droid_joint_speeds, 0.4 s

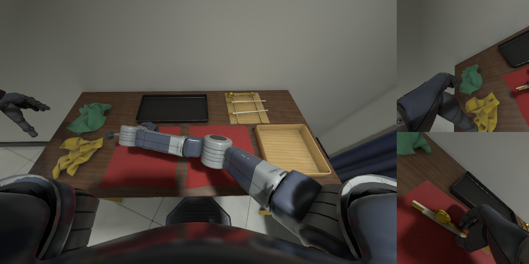R joints -41 59 -57 43 10 -77 79, 454 261 20, 0 0 -100, 100 4 0, 23, tips 15 28 125, 21 66 125, 4 65 125, -13 66 121, -28 68 109. L joints 96 70 -52 95 68 -91 2, 381 550 263, 0 0 -100, -96 -30 0, 96, tips 15 12 123, 21 -106 124, 4 -106 125, -13 -107 122, -28 -104 102. Torso joints 596. Base. Head 0 57. Camera 102 4 624, 54 0 -84, 0 -100 0

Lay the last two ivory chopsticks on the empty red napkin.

[0.12, 0.09, -0.03, 0.25, 0.09, -0.23, -0.07, 0.65, 0.000, -0.013, 0.000, 0.000, 0.012, 0.000, 0.000, 0.012, 0.000, 0.000, 0.012, 0.000, 0.000, 0.014, 0.000, 0.00, 0.00, 0.00, 0.00, 0.00, 0.00, 0.00, 0.00, 0.000, 0.000, 0.000, 0.000, 0.000, 0.000, 0.000, 0.000, 0.000, 0.000, 0.000, 0.000, 0.000, 0.000, 0.000, 0.000, 0.000, 0.000, 0.000, 0.00, 0.00]
